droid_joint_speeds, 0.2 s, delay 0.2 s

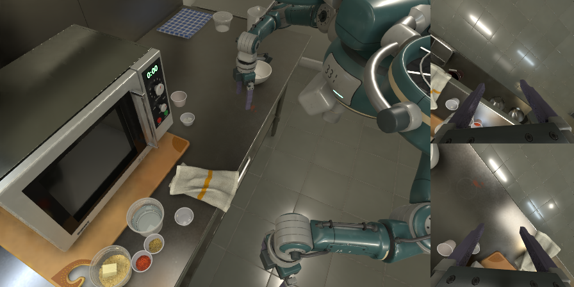R joints 10 69 -23 126 66 -93 41, 241 -290 193, 0 0 -100, 0 100 0, 80. L joints 59 46 -59 74 68 -91 22, 397 295 199, 0 0 -100, 0 100 0, 80. Torso joints 793. Camera 576 422 897, -19 -60 -78, -95 31 -1

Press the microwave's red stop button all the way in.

[0.01, 0.00, 0.02, 0.01, 0.02, -0.02, 0.00, 0.00, 0.00, 0.00, 0.03, 0.01, -0.01, -0.04, 0.00, 0.00, -0.089]
